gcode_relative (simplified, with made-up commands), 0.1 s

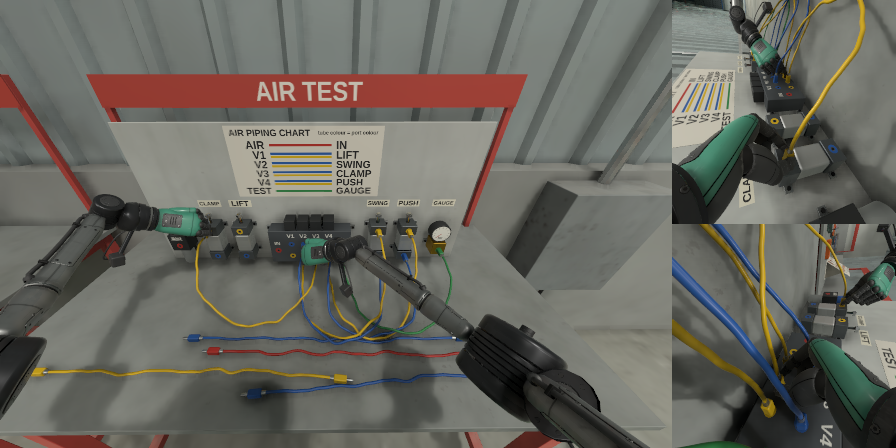R 661 62 909, 74 -2 -67, -3 100 -6, 1, tips 16 36 124, 16 58 125, 7 45 63, -10 43 56, -22 42 51. L 662 394 1007, 72 0 -70, 0 100 0, 0, tips 18 -38 123, 17 -60 125, 7 -45 63, -10 -43 56, -22 -42 51. Base. Head 0 30. Camera 109 0 1395, 84 0 -54, 0 -100 0

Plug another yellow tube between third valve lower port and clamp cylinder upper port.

T1 G91 G1 X-0.9 Y0.8 Z-0.2 A0.0 B0.0 C0.0 S0.0
T1 M100 (thumb) -1.4 -16.8 7.9
T1 M100 (index) -3.1 16.2 8.1
T1 M100 (middle) 0.0 -1.0 3.0
T1 M100 (ring) 0.0 0.0 2.0
T1 M100 (little) 0.0 -1.0 2.0
T2 G91 G1 X-1.0 Y-0.1 Z0.8 A0.0 B0.0 C0.0 S0.0
T2 M100 (thumb) 0.6 10.1 4.1
T2 M100 (index) -0.4 -12.1 4.1
M100 (base) 0.7 0.0 0.0
